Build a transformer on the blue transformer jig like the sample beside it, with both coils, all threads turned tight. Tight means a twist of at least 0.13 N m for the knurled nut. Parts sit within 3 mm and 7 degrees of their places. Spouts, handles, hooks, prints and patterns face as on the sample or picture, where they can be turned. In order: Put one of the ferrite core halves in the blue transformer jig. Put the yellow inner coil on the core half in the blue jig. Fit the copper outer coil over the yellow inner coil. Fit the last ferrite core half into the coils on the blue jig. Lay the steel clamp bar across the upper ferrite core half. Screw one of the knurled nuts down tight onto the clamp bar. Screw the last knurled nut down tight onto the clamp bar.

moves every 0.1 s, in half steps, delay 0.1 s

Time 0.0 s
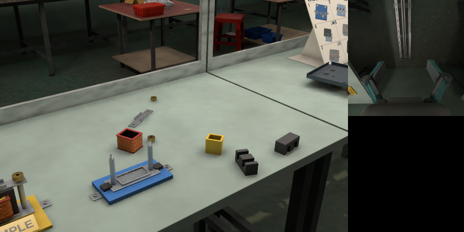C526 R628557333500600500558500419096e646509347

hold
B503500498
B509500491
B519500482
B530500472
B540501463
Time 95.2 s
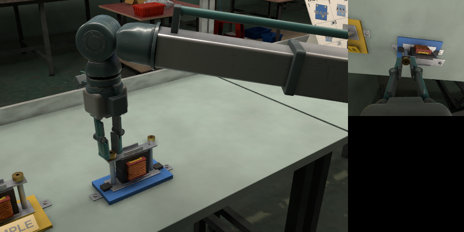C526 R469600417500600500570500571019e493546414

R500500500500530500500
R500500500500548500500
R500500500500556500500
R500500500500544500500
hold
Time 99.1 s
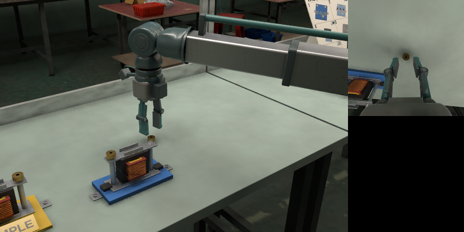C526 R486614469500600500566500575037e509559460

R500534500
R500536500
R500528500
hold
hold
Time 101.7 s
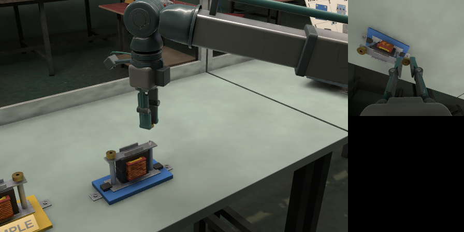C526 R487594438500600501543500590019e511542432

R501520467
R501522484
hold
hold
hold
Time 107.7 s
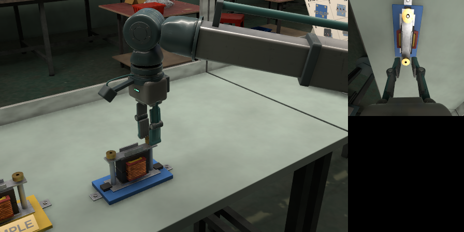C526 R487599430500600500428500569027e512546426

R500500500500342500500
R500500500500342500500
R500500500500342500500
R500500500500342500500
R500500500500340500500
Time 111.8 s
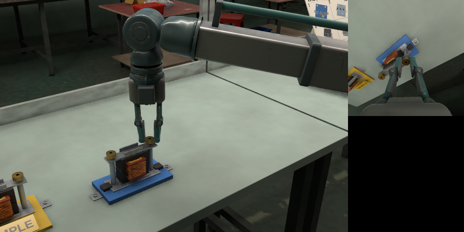C526 R488600431500600500600500490020e512546426

R499500499500658500500
R499500499500658500500
R499500499501658501500
R499500499500658500500
R497500500500658500500
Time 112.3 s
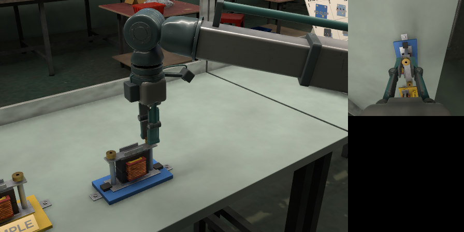C526 R488600430500600500542500409020e512546426

R497500500500658500500
R497500500500658500500
R497500500500660500500
R497500500500660500500
R497500500500660500500
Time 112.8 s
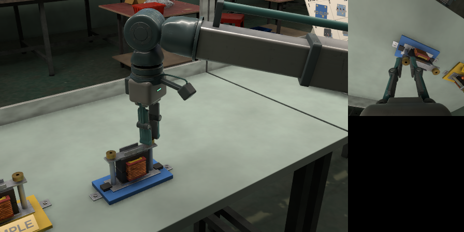C526 R488600430500600500442500418020e512546426

R499500501500658500500
R499500501501658499500
R499500501501658499500
R499500501501658499500
R499498501501658499500
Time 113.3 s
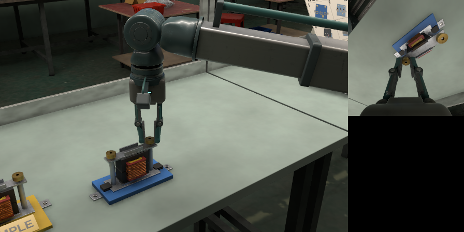C526 R488600430500600500400500509020e512546426

R499498501500658500500
R499498501500658500500
R499498501500658500500
R501498501500652500510
R501498501500612500508
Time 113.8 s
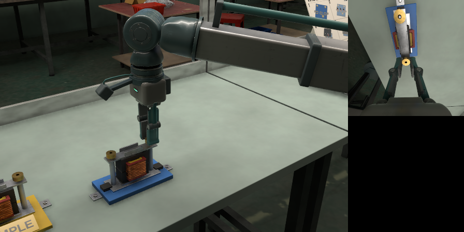C526 R487600430500600500457500590020e512546426

R501498501500568500500
hold
R500502500500502500500
R499502499500456500500
R500500500500408500500
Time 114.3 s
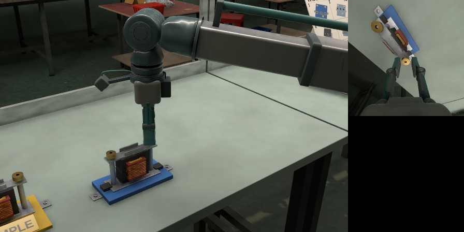C526 R488599431500600500494500600028e512546426

R500500500500370500500
R500500500500352500500
R500500500500346500500
R500500500500344500500
R500500500500342500500
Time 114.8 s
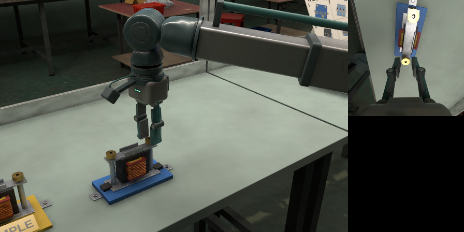C526 R488600431500600500421500561028e512546426

R500500500500342500500
R500500500500342500500
R500500500500342500500
R500500500500342500500
R500500500500342500500
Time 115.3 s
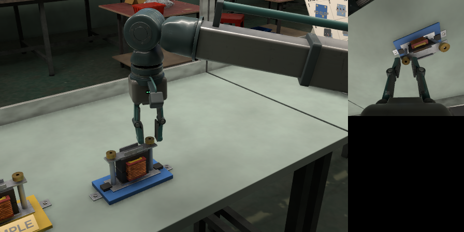C526 R488600431500600500407500463028e512546426

R500500500500342500500
R500500500500342500500
R500500500500340500500
R500500500500340500500
R500500500500342500500
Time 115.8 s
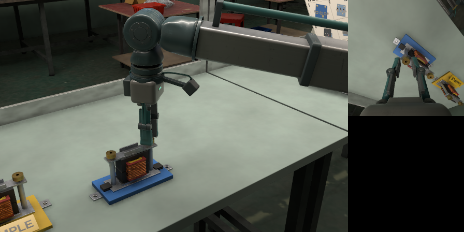C526 R488600431500600500486500401028e512546426

R500500500500342500500
R500500500500342500500
R500500500500342500500
R500500500500342500500
R500500500500342500500
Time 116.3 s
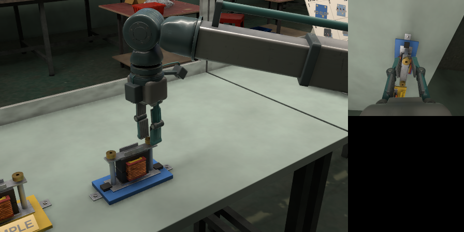C526 R488600431500600500578500438028e512546426

R500500500500342500500
R500500500500342500500
R500500500500342500500
R500500500499340501500
R500500500499340501500
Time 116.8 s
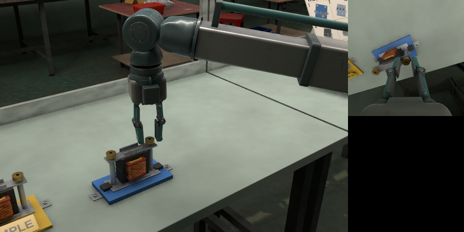C526 R488600431501600500593499536028e512546426

R500500500499348501500
R500500500500388500500
R500500500500434500500
hold
R500500500500490500473
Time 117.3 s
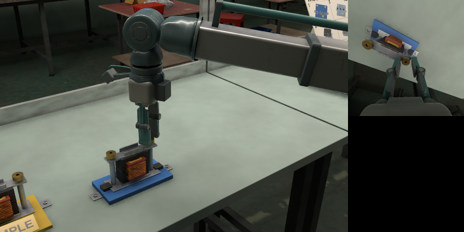C526 R488600431500600500540500592028e512546426

hold
hold
hold
R500500500
hold
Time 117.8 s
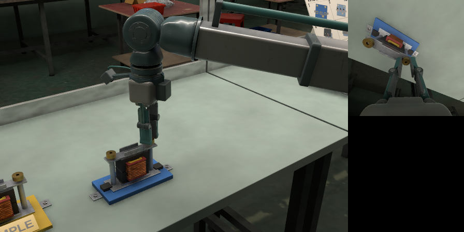C526 R487600430500600500538500593020e512546426

hold
hold
R500500500500546500500
R500500500500594500500
R500500500500634500500
R500500500500650500500
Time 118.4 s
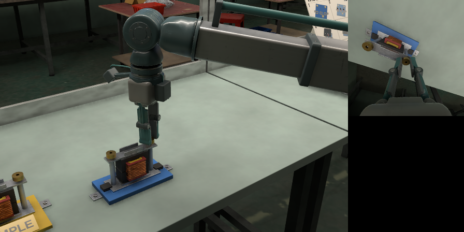C526 R488600431500600500553500585020e512546426

R500500500500654500500
R500500500500656500500
R500500500500658500500
R499500499500658500500
R499500499500658500500
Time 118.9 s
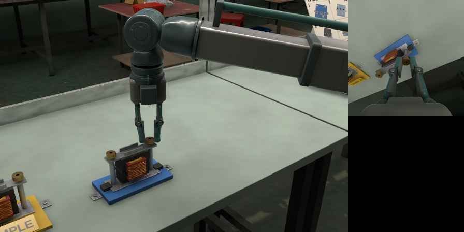C526 R488600431500600500600500501020e512546426

R499500499500658500500
R499500499500658500500
R499500499500658500500
R497500500500658500500
R497500500500658500500
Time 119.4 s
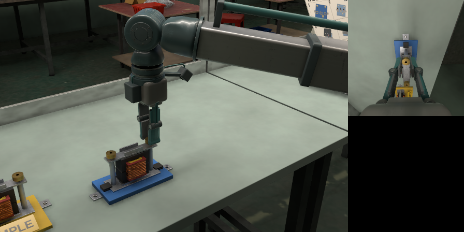C526 R488600430500600500551500414020e512546426

R497500500500660500500
R497500500500660500500
R497500500500660500500
R497500500500658500500
R499500501500658500500
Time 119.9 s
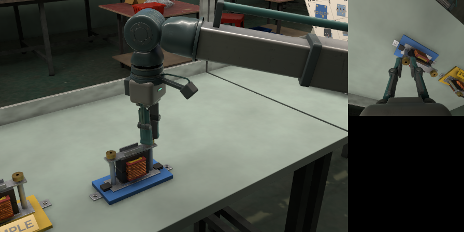C526 R488600430500600500451500413020e512546426

R499500501500658500500
R499500501500658500500
R499500501500658500500
R499500501500658500500
R499500501500658500500
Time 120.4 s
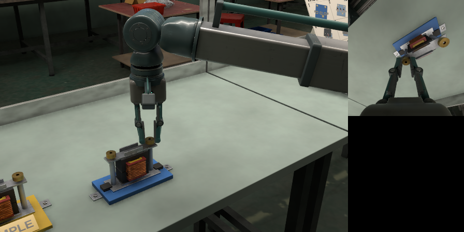C526 R488600430500600500400500498020e512546426

R499498501500658500500
R499498501500658500500
R499498501500660500500
R501498501500652500510
R501498501500612500508
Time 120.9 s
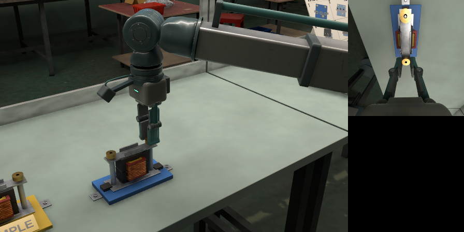C526 R488600430500600500448500585020e512546426

R500498500500566500500
R500500500
R500502500500502500500
R500500500500456500500
R500500500500410500500
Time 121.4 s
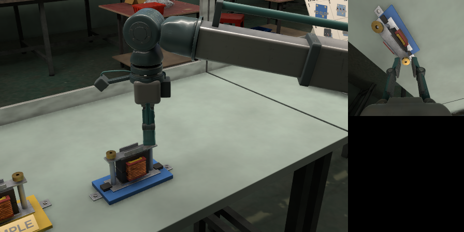C526 R488600431500600500494500600028e512546426

R500500500500372500500
R500500500500352500500
R500500500500346500500
R500500500500342500500
R500500500500342500500
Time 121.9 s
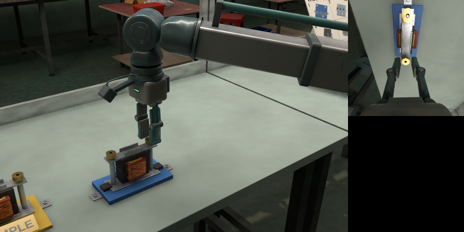C526 R488600431500600500428500569028e512546426

R500500500500342500500
R500500500500342500500
R500500500500342500500
R500500500500342500500
R500500500500342500500
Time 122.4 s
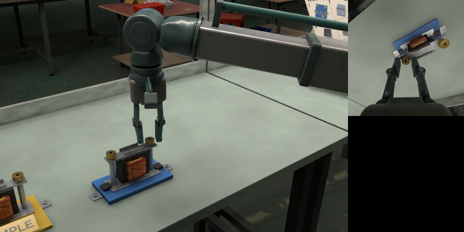C526 R488600431500600500404500473028e512546426

R500500500500342500500
R500500500500342500500
R500500500500342500500
R500500500500342500500
R500500500500340500500
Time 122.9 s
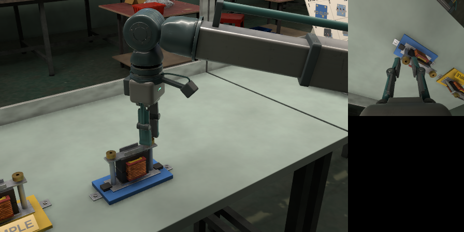C526 R488600431500600500475500403028e512546426

R500500500500340500500
R500500500500340500500
R500500500500342500500
R500500500500342500500
R500500500500342500500
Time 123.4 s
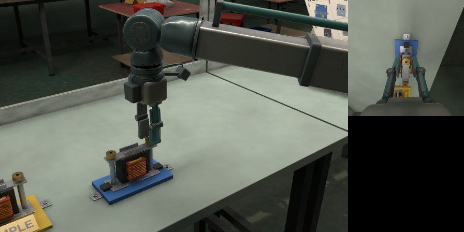C526 R488600431500600500572500430028e512546426

R500500500500342500500
R500500500500342500500
R500500500500342500500
R500500500500342500500
R500500500500342500500
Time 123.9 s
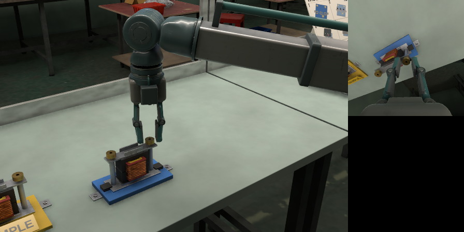C526 R488600431500600500596500526028e512546426

R500500500500350500500
R500502500500388500500
R500502500500432500500
hold
hold
